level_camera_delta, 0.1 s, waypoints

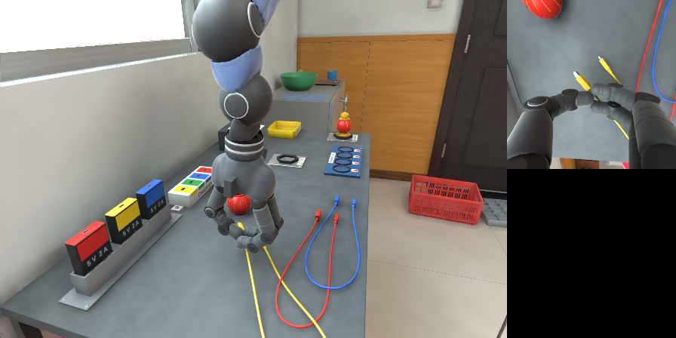R -34 352 481, -7 99 10, 89 11 -45, 0, tips 0 -8 158, 15 8 161, -15 10 158. Base. Camera 397, -1 40 91, 100 3 0

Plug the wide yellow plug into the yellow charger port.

R500458500500500500500t500502499i500496498m500501500 B500499500
